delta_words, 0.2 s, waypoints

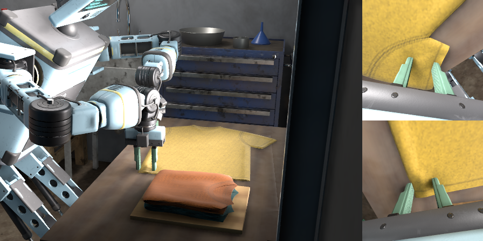R -98 562 1216, 1 100 -1, 99 -2 -15, 37. L -110 561 1499, 0 100 0, -91 0 -41, 38. Base. Camera 575, 0 32 95, 100 -1 0

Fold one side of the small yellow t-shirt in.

R down 4 tipleft 1 close 5 L right 1 down 3 tipaway 0 close 6
